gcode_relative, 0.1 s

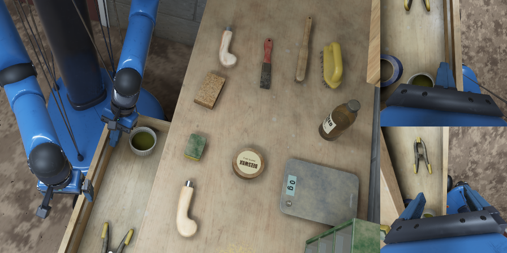R 500 -242 220, 8 2 -100, -56 -83 -6, 94. L 378 -63 114, 26 -39 -88, -84 -55 0, 0. Camera 861 -205 1297, -32 28 -91, 52 85 9

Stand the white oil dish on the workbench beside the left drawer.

T2 G91 G1 X-5.8 Y15.4 Z6.0 A0.7 B0.4 C0.5 S33.0
